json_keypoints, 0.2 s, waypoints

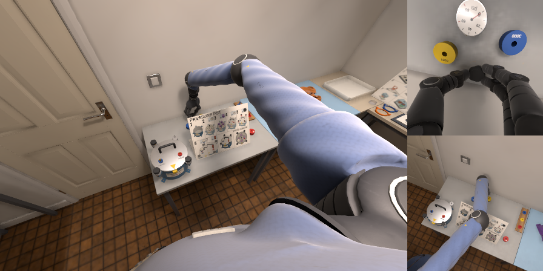R 1037 -244 57, 15 4 -99, -27 96 0, 23, tips 0 -22 175, 15 23 177, -15 24 177. Base. Head -19 50. Camera 134 -30 907, 60 -21 -77, -33 -95 0
{"arm": {"points": [1019.2, -248.6, 175.6, 1043.2, -264.4, 57.2, 1031.5, -223.4, 57.0], "thumb": [0.0, -22.0, 175.0], "index": [15.2, 22.6, 177.5], "middle": [-15.2, 23.6, 177.3]}, "base": [0.0, 0.0, 0.000], "head": [-0.331, 0.878]}

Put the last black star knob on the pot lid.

{"arm": {"points": [989.5, -237.2, 210.2, 1017.9, -241.5, 92.8, 1005.0, -216.5, 92.2], "thumb": [0.0, 4.7, 163.0], "index": [15.2, -0.2, 168.6], "middle": [-15.2, 0.8, 168.4]}, "head": [-0.330, 0.878]}
